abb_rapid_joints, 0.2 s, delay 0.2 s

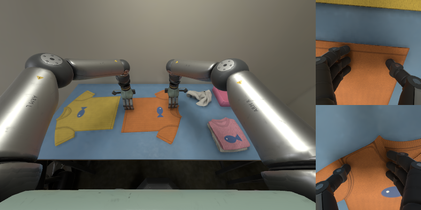R joints 97 2 -129 49 -64 30 -41, 672 -102 19, -2 0 -100, -100 -5 2, 70, tips 0 -45 145, 23 43 146, 0 43 147, -23 43 147. L joints 100 17 -128 63 -62 24 -38, 655 206 19, -1 0 -100, 100 6 -1, 69, tips 0 44 145, 23 -43 147, 0 -43 146, -23 -43 147. Torso joints 659. Base. Head 0 49. Camera 133 1 603, 66 0 -75, 0 -100 0
T_ROB_R: MoveAbsJ [96.8,1.7,-128.8,49.2,-63.6,30.4,-40.9], vmax, fine, tool0;
T_ROB_R: g_MoveTo 70.3;
T_ROB_R: Set_thumb [0.0,-44.7,144.8];
T_ROB_R: Set_index [23.0,43.0,146.5];
T_ROB_R: Set_middle [0.0,43.3,146.9];
T_ROB_R: Set_ring [-23.0,43.2,147.0];
T_ROB_L: MoveAbsJ [100.1,17.1,-128.5,63.2,-62.3,24.3,-37.7], vmax, fine, tool0;
T_ROB_L: g_MoveTo 69.1;
T_ROB_L: Set_thumb [0.0,44.0,145.2];
T_ROB_L: Set_index [23.0,-43.1,147.0];
T_ROB_L: Set_middle [0.0,-42.8,146.3];
T_ROB_L: Set_ring [-23.0,-43.2,146.9];
Set_torso [659.3];
Set_base [0.0,0.0,0.0];
Set_head [0.1,48.7];

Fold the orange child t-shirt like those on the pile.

T_ROB_R: MoveAbsJ [96.5,1.4,-129.1,48.6,-63.7,30.8,-41.1], vmax, fine, tool0;
T_ROB_R: g_MoveTo 45.0;
T_ROB_R: Set_thumb [0.0,-25.0,142.8];
T_ROB_R: Set_index [23.0,32.0,146.0];
T_ROB_R: Set_middle [0.0,33.2,146.0];
T_ROB_R: Set_ring [-23.0,32.7,146.1];
T_ROB_L: MoveAbsJ [99.8,17.0,-128.5,63.0,-62.2,24.5,-37.7], vmax, fine, tool0;
T_ROB_L: g_MoveTo 45.2;
T_ROB_L: Set_thumb [0.0,25.7,142.5];
T_ROB_L: Set_index [23.0,-33.8,145.9];
T_ROB_L: Set_middle [0.0,-32.5,145.6];
T_ROB_L: Set_ring [-23.0,-34.0,145.9];
Set_head [0.3,48.7];
